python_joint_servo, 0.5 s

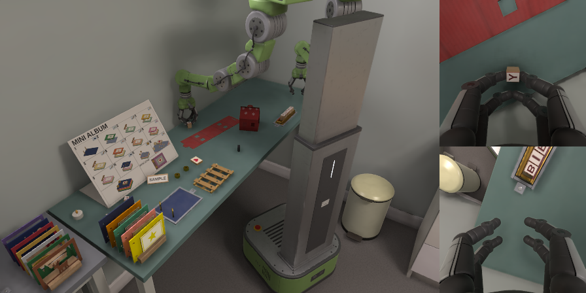R joints 23 -23 58 60 40 -117 -35, 420 -340 90, 0 0 -100, 63 78 0, 39, tips 18 -28 147, 18 28 147, -18 27 146, -18 -27 146. L joints 15 19 23 40 150 98 35, 558 324 31, 0 0 -100, 17 99 0, 16, tips 18 16 146, 18 -16 146, -18 -6 142, -18 6 142. Torso joints 835. Base. Camera -874 966 925, 71 -42 -56, -52 -85 -2
right.servo_j([0.401, -0.408, 1.020, 1.053, 0.690, -2.044, -0.608])
right.gripper.move(0.039)
right.move_thumb(0.018, -0.028, 0.147)
right.move_index(0.018, 0.028, 0.147)
right.move_middle(-0.018, 0.027, 0.146)
right.move_ring(-0.018, -0.027, 0.146)
left.servo_j([0.260, 0.332, 0.404, 0.694, 2.623, 1.710, 0.616])
left.gripper.move(0.016)
left.move_thumb(0.018, 0.016, 0.146)
left.move_index(0.018, -0.016, 0.146)
left.move_middle(-0.018, -0.006, 0.142)
left.move_ring(-0.018, 0.006, 0.142)
torso.move(0.835)
base.move(0.000, 0.000, 0.000)

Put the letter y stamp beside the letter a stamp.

right.move_thumb(0.018, -0.027, 0.147)
left.servo_j([0.260, 0.289, 0.471, 0.733, 2.584, 1.795, 0.575])
left.gripper.move(0.002)
left.move_thumb(0.018, 0.002, 0.141)
left.move_index(0.018, 0.002, 0.138)
left.move_middle(-0.018, 0.002, 0.139)
left.move_ring(-0.018, -0.002, 0.138)
